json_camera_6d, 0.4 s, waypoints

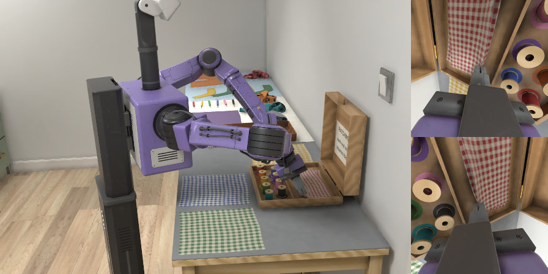R 333 184 1580, 47 83 32, 88 -45 -12, 2. L 324 121 1758, 47 82 32, -88 46 12, 2. Base. Camera 762, -5 -94 -34
{"right": {"position": [0.333, 0.184, 1.580], "rotation": [-0.045, -0.334, 0.942, 0.884, -0.453, -0.118], "gripper": 0.002}, "left": {"position": [0.324, 0.121, 1.758], "rotation": [0.054, 0.340, -0.939, -0.882, 0.457, 0.115], "gripper": 0.002}, "base": [0.000, 0.000, 0.000]}

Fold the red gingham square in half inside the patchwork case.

{"right": {"position": [0.334, 0.185, 1.580], "rotation": [-0.045, -0.333, 0.942, 0.883, -0.454, -0.118], "gripper": 0.014}, "left": {"position": [0.324, 0.121, 1.759], "rotation": [0.054, 0.341, -0.939, -0.881, 0.458, 0.115], "gripper": 0.014}, "base": [0.000, 0.000, 0.000]}
